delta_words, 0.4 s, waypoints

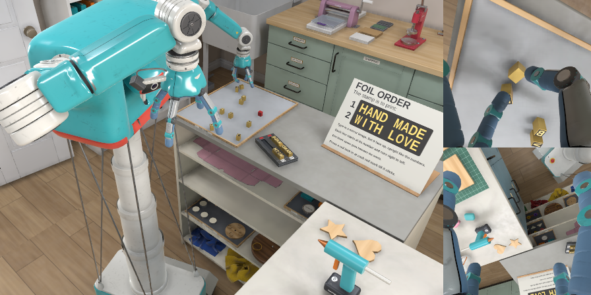R -69 466 696, 0 100 0, 37 0 93, 126, tips 0 -73 123, 72 0 123, 0 72 123, -72 0 123. L 104 934 1761, 0 100 1, 88 -1 47, 26, tips 0 20 123, 94 0 111, 0 -20 123, -95 0 110. Base. Camera 990, 0 61 79, 100 -1 0

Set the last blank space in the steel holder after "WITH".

R right 0r500500500 L right 1 down 22 near 1 tipaway 0 close 1t500500500i503500497m500500500r498500498 B500500500
